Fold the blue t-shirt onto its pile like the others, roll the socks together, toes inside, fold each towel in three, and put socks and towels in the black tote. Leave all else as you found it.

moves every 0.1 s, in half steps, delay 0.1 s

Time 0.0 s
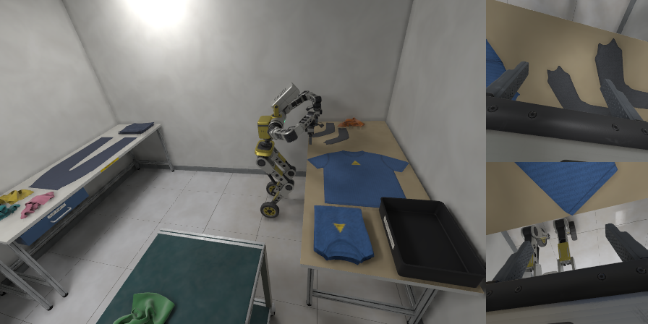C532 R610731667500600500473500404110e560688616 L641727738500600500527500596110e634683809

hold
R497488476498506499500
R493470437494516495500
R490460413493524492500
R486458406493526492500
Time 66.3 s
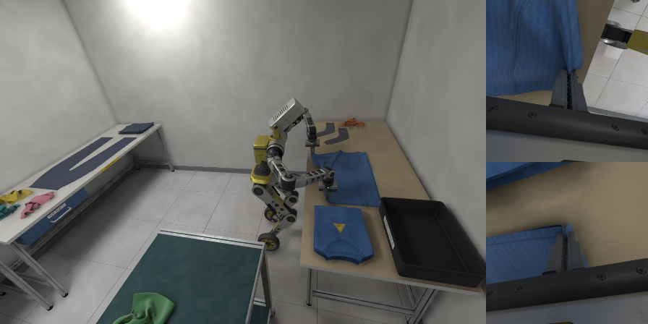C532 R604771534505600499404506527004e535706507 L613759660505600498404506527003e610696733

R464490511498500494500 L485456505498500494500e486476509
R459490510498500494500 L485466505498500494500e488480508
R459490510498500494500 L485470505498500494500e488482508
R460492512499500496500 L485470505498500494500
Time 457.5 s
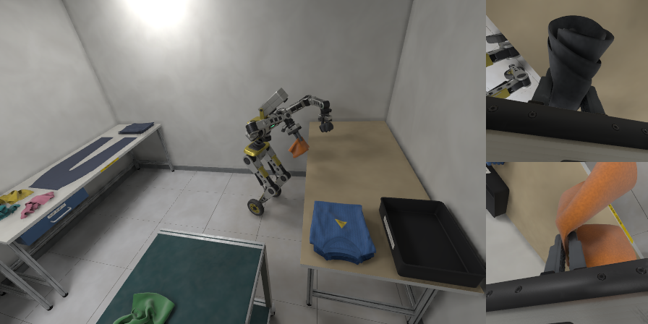C532 R583713635543579456446561557007e494671630 L648726697503600496550495413035e630682768

B500500488
B500500490
B500500492
B500500494
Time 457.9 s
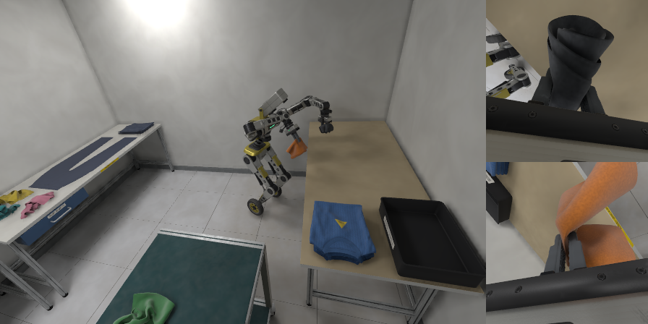C532 R579713633541579454448561559007e489671631 L646726692503600496546495412035e631682764

hold
B500500499
B500500498
B500500495
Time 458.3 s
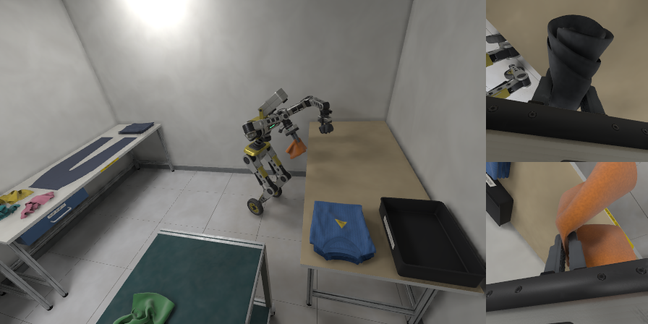C532 R578713632540579454448561560007e488671631 L645726690503600496545495411035e631682763

B500500493
B500500491
B500500489
B500500487
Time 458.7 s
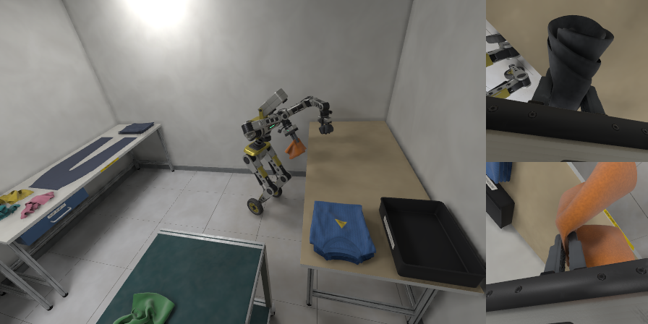C532 R576713631540579453450561561007e486671632 L644726688503600496544495410035e631682761

B500500485
B500500484
B500500484
B500500484
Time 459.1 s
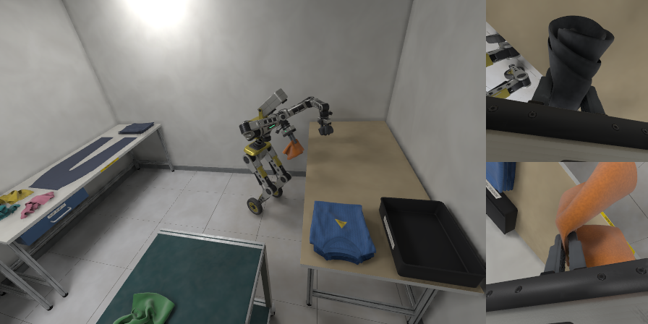C532 R571713629538579451452561563007e481671634 L642726682503600496540495408035e632682756

B500500483
B500500483
B500500484
B500500485
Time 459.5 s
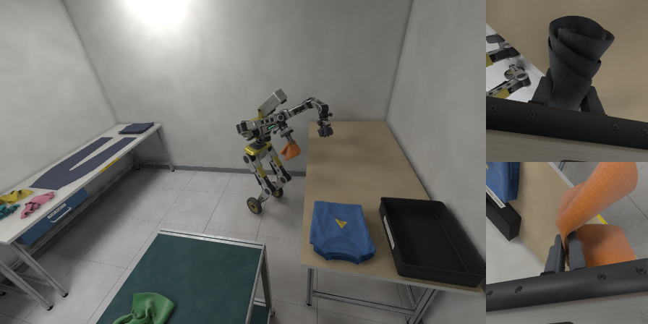C532 R565713626535579450455561565007e476671636 L639726676503600496535495406035e632682750

B500500486
B500500488
B500500490
B500500492
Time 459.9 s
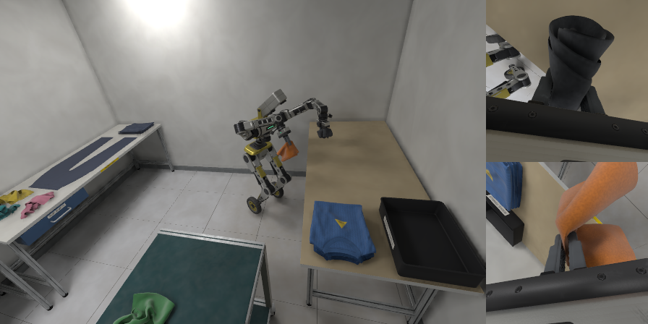C532 R560713624533579448458561567007e472671637 L636726671502600495531495405035e633682745

B500500494
B500500497
B500500498
B500500498
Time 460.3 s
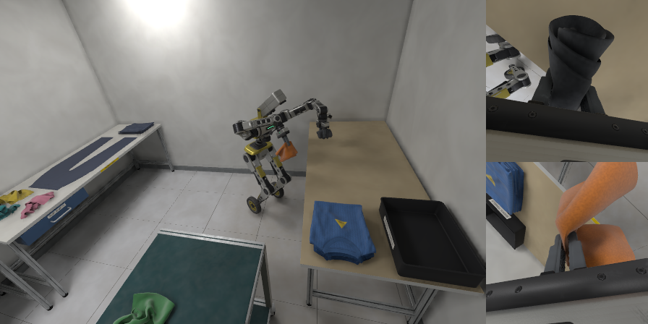C532 R558713623532579448459561568007e470671638 L635726669502600495529495405035e633682743

B500500496
B500500494
B500500491
B500500489
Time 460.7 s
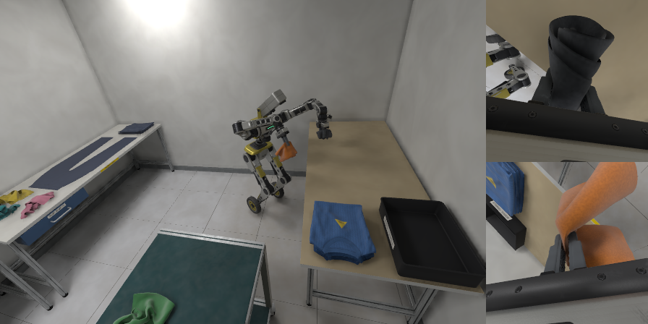C532 R557713623531579447460561568007e468671639 L634726668502600495528495404035e633682742

B500500487
B500500486
B500500484
B500500483
